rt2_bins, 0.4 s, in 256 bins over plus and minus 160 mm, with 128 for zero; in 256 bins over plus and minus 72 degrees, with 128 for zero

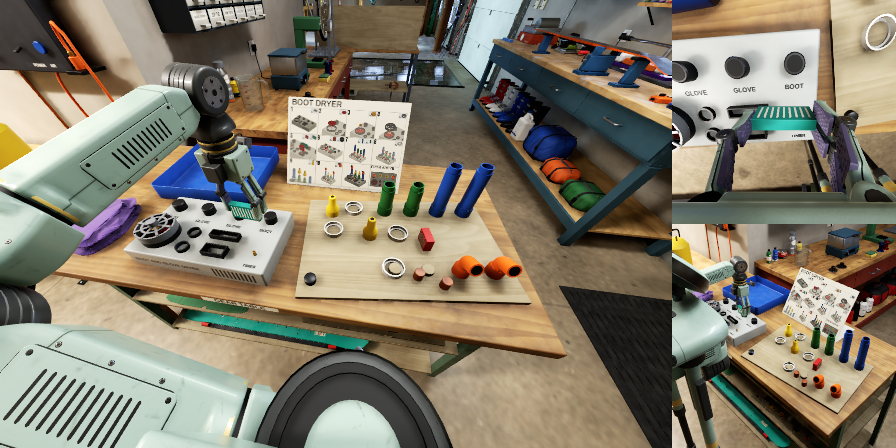R 592 288 166, 0 0 -100, -11 -99 0, 71. Base. Camera 236 12 519, 69 11 -72, 16 -99 0

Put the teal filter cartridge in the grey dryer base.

0 116 178 106 128 128 134 115 128 128 128
